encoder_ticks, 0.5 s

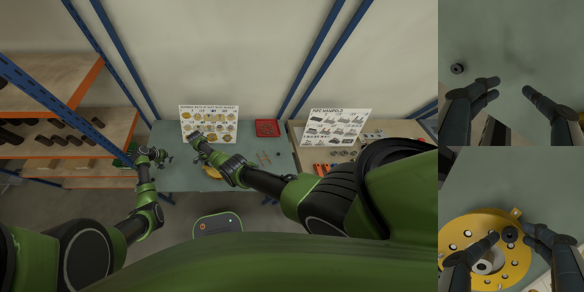R joints -28 32 39 -3 -110 -6, 504 2 910, 1 2 -100, 83 56 2, 35, tips 0 -27 145, 12 25 147, -12 26 146. L joints 14 10 74 40 -77 96, 542 264 919, 0 0 -100, 45 -89 0, 35, tips 0 26 145, 12 -25 147, -12 -26 147. Torso joints 839. Base. Head -11 60. Camera 101 -10 1827, 49 -9 -87, -19 -98 0
1726,2414,2488,2010,801,1979,35,0,-27,145,12,25,147,-12,26,146,2207,2164,2885,2505,1175,3140,35,0,26,145,12,-25,147,-12,-26,147,839,0,0,2048,1927,2732

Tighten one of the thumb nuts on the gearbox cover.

1639,2260,2733,1609,1032,1219,35,0,-26,146,12,25,147,-12,26,146,2207,2164,2885,2505,1175,3140,34,0,27,145,12,-25,147,-12,-26,147,839,0,0,2048,1927,2732
